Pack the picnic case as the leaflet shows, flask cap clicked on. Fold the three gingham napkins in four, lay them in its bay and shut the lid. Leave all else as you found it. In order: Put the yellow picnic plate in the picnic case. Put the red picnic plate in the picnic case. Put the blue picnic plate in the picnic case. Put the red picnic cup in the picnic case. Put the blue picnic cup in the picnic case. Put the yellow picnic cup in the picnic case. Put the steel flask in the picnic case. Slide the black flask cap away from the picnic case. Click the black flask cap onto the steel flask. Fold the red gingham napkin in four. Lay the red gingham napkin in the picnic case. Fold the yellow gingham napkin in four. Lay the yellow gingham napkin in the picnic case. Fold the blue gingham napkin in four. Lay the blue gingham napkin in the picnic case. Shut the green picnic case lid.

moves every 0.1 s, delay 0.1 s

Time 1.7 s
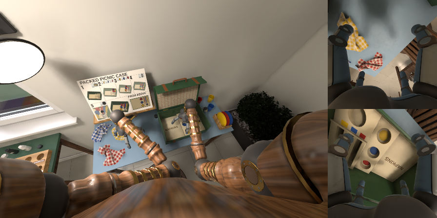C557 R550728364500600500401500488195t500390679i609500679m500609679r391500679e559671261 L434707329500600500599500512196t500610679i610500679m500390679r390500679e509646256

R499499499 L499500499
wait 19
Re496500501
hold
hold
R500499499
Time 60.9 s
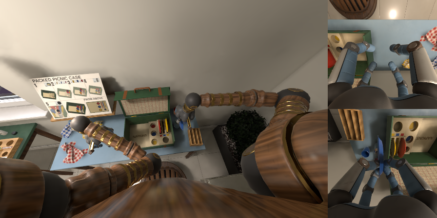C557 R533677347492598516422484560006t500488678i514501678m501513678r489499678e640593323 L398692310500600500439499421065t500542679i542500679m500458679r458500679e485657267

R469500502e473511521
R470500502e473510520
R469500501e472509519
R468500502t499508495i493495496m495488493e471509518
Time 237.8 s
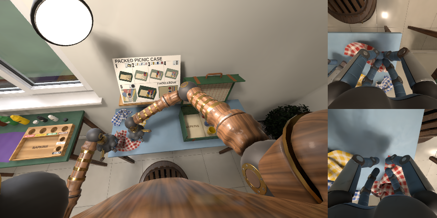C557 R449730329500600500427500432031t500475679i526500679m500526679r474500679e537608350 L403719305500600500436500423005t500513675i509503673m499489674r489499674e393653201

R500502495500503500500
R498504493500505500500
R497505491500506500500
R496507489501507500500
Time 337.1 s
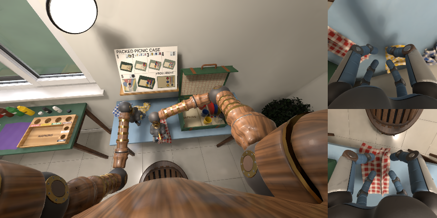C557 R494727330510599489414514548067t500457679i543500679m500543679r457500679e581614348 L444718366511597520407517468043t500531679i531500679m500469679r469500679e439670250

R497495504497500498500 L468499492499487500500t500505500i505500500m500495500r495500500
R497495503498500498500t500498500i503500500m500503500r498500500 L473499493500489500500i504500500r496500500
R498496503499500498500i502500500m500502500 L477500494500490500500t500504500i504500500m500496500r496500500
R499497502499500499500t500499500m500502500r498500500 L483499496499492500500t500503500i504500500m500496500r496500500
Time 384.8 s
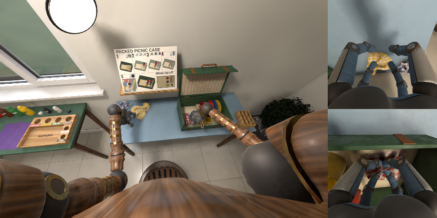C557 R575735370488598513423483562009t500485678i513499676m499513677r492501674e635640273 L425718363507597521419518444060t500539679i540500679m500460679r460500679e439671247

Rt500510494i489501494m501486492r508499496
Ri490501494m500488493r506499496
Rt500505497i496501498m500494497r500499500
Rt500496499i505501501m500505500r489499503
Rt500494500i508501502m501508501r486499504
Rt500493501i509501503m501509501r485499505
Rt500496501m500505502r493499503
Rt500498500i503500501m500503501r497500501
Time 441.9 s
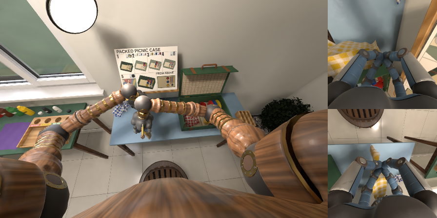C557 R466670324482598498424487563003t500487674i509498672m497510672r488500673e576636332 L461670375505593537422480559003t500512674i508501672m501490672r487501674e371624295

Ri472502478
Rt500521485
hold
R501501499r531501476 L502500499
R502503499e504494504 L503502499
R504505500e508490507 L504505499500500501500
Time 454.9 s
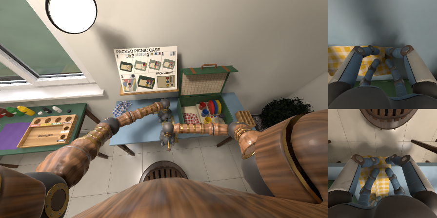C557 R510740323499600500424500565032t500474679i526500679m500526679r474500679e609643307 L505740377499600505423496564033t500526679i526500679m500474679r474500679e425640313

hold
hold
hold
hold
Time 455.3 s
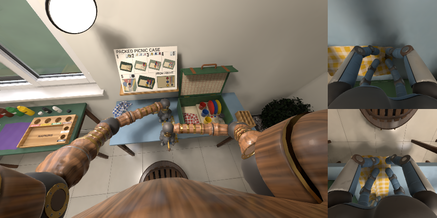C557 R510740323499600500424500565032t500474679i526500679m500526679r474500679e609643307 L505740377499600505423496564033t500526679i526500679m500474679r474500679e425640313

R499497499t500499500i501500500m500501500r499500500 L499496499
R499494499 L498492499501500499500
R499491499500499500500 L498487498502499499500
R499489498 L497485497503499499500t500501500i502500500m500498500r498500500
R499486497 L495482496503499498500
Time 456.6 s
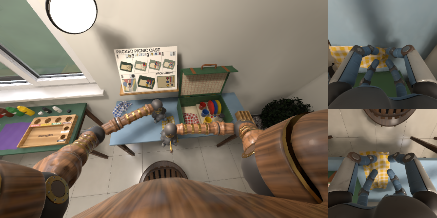C557 R512724319498600508423494563049t500466679i535500679m500534679r465500679e616639307 L494723372505598517416495554036t500528679i528500679m500472679r472500679e404644300

R504490495503500500500 L487491493502496499500
R503493495502500500500 L491493494501498499500
R503495497502500500500 L494495496501499499500
R501497498 L496497497
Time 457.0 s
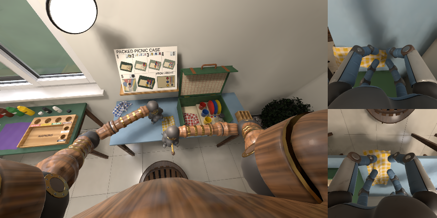C557 R514720318498599513423491563049t500466679i535500679m500535679r465500679e619637307 L488719369506598521413495549036t500528679i528500679m500472679r472500679e398646294

hold
hold
hold
hold
Rt500495500i505500500m500505500r495500500 L497499499500498500500
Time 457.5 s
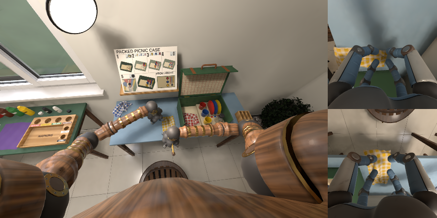C557 R515719317498599514423490563049t500466679i535500679m500535679r465500679e619637307 L487718368507597521413495549036t500528679i528500679m500472679r472500679e397646293

R499500500t500489500i511500500m500511500r490500500 L493498498500495499500
R499500501t500486500i514500500m500514500r486500500 L489498498499493499500
R499500502499500500500 L486497497499492498500
R498500503 L482496497500490498500
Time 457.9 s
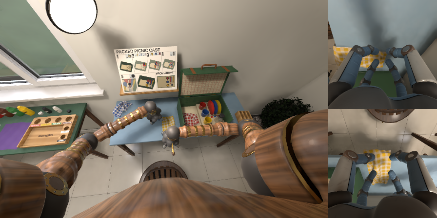C557 R515720318498599514423490563069t500455679i544500679m500544679r457500679e619637307 L484718368506598521410497543036t500528679i528500679m500472679r472500679e396647291

R498501503499500499500 L479495497500487497500
R497501503498500499500 L475495497499485497500
R497501504498500499500 L472494496498483497500
R498501505498500499500 L471494496498482496500
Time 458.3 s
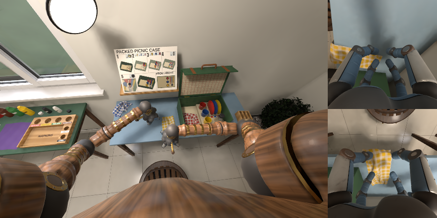C557 R514720319499599511423492563079t500451679i549500679m500549679r450500679e618637308 L475716367507597521403501525036t500528679i528500679m500472679r472500679e393650283

R498501505 L471495496499482496500
R497501504498500500500 L471494496499483497500
R497501504 L471494495499483497500
R498501505499500499500 L472494496499482496500
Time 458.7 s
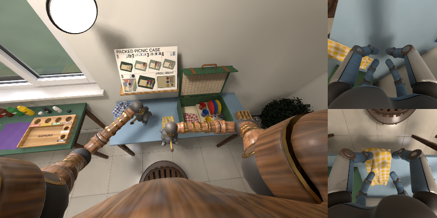C557 R513721322500600509423494563079t500451679i549500679m500549679r450500679e616638309 L464714366507597521400507501036t500528679i528500679m500472679r472500679e390653272

R498501505498500499500 L472495496498482496500
R497501505498500499500 L472496497498483497500
R497502504498500499500 L471497498499483498500
R498501505 L472498499499482498500
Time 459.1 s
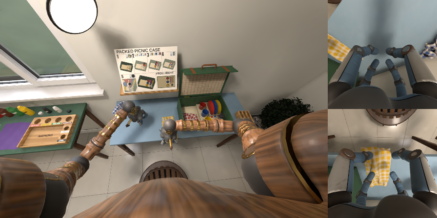C557 R512722324501600506423497563079t500451679i549500679m500549679r450500679e614639311 L451711365507597521404513474036t500528679i528500679m500472679r472500679e390656262

R498501505499500500500 L473499500499482498500
R498501505498500499500 L472501501499482498500
R498501505 L472501501498482498500
R498501504499500500500 L472501501498483499500
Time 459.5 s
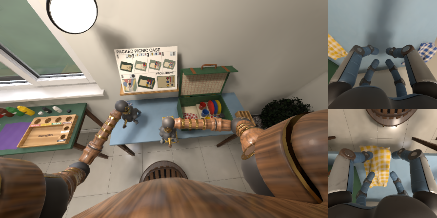C557 R511722327502600502422500563079t500451679i549500679m500549679r450500679e612639312 L437711366505598521418516445036t500528679i528500679m500472679r472500679e392658256

R498501504498500500500 L472501501499483499500
R498501505498500499500 L473501500499482498500
R498502505498500499500 L472501501499482498500
R498502504 L472501501499482499500
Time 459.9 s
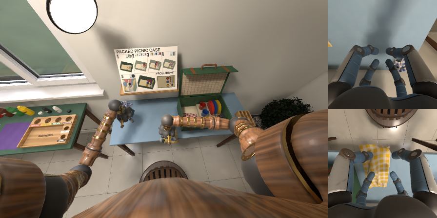C557 R510723329503600500422502563079t500451679i549500679m500549679r450500679e610639313 L426712366503598520434517427036t500528679i528500679m500472679r472500679e395660253

R498501504499500499500 L473501501499482499500
R498501504498500499500 L476501501499484499500
R498501504 L478500500499486499500
R499500503 L482500500500489499500
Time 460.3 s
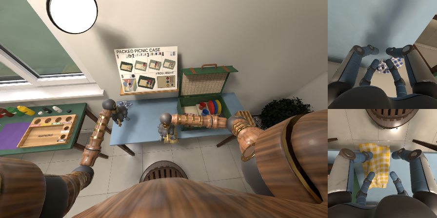C557 R509724331505600497423506563079t500451679i549500679m500549679r450500679e607640315 L412713367500598518459517410036t500528679i528500679m500472679r472500679e397661253

R500500502499500500500 L486500500500491499500
R500500501 L490499500500493500500
R500500501 L493499500500495500500
L497500499
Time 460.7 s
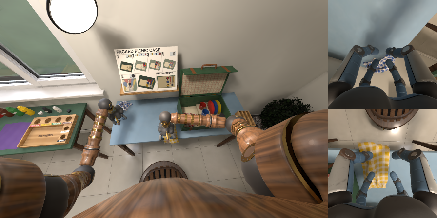C557 R509724333505600495423507563079t500451679i549500679m500549679r450500679e606640315 L405713368499598518473517405036t500528679i528500679m500472679r472500679e398661253

hold
hold
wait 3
R501500499 L501499499
R502500499 L502499499
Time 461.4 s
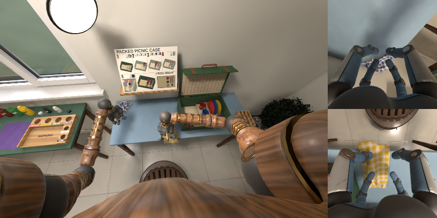C557 R509724333505600495423507563079t500451679i549500679m500549679r450500679e606640315 L404713368499598518475517405036t500528679i528500679m500472679r472500679e398662253

hold
hold
R500499499 L500499499
Le494497503
Re497510489
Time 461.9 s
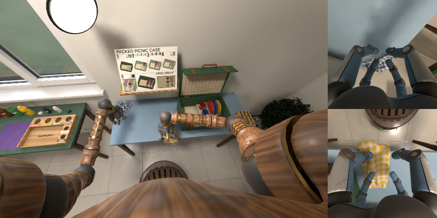C557 R509725333505600495423507563079t500451679i549500679m500549679r450500679e607640315 L405713368499598517475517405036t500528679i528500679m500472679r472500679e398662253

Re495519477
Re493522473
Re492521473
Re490520473
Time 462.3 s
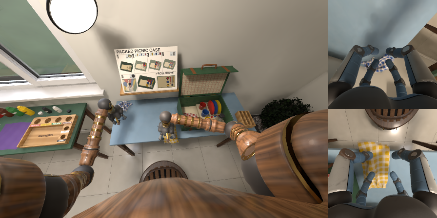C557 R509724333505600495422507563079t500451679i549500679m500549679r450500679e605646307 L405713368499598518475517405036t500528679i528500679m500472679r472500679e397661253

Re489519473
Re487518474
Re486517474
Re485516475
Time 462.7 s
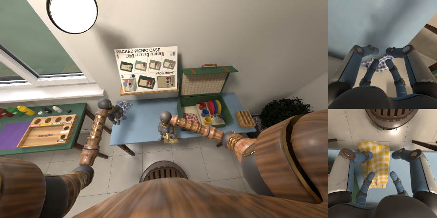C557 R509724333504600495422507563079t500451679i549500679m500549679r450500679e601655294 L405713368499598518475517405036t500528679i528500679m500472679r472500679e397661253

Re484515476
Re483514476
Re482513476
Re482512478
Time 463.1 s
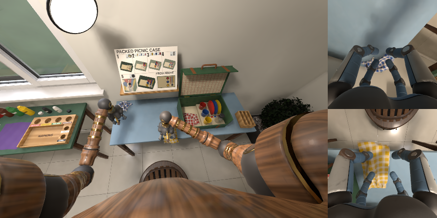C557 R509724333504600495423507563079t500451679i549500679m500549679r450500679e595661283 L405713368499598518475517405036t500528679i528500679m500472679r472500679e397661253

Re482511479
Re481509479
Re481508481
Re482507482
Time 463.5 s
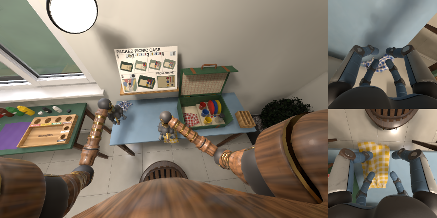C557 R509724333504600495422506563079t500451679i549500679m500549679r450500679e588666273 L405713368499598517475517405036t500528679i528500679m500472679r472500679e397661253

Re482507483
Re483505485
hold
hold
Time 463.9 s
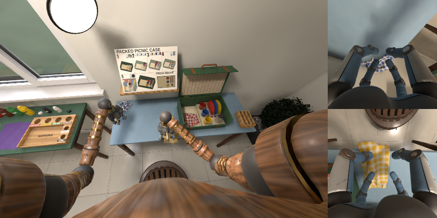C557 R509724333504600495422506563079t500451679i549500679m500549679r450500679e581669266 L405713368499598517475517405036t500528679i528500679m500472679r472500679e397661253

hold
hold
hold
R500499500500501500500
R500499501501501500500
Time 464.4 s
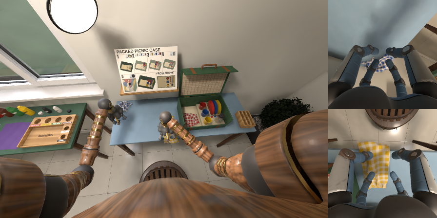C557 R509724333505600495423507563079t500451679i549500679m500549679r450500679e581669265 L405713368499598517475517405036t500528679i528500679m500472679r472500679e397661253

R500499502501501499500
R499498503501502499500
R498498504502503500500
R498498505502503500500
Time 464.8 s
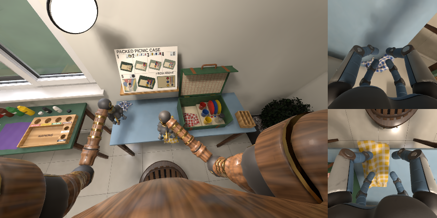C557 R508724335506600497424507565079t500451679i549500679m500549679r450500679e579669265 L405713368499598518475517405036t500528679i528500679m500472679r472500679e397661253

R497498506502503500500e492501502
R497498507503504499500e492501503
R497498507503504499500e491501502
R496497507503505499500e490501501
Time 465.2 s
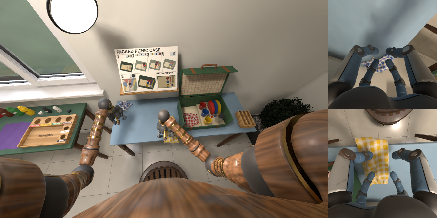C557 R507723338506600500428505569079t500451679i549500679m500549679r450500679e576669266 L405713368499598518475517405036t500528679i528500679m500472679r472500679e397661253

R495497508504505499500e489501500
R495497508504505500500e488502500
R496497507503506500500e488502500
R496498507503507499500e487501499
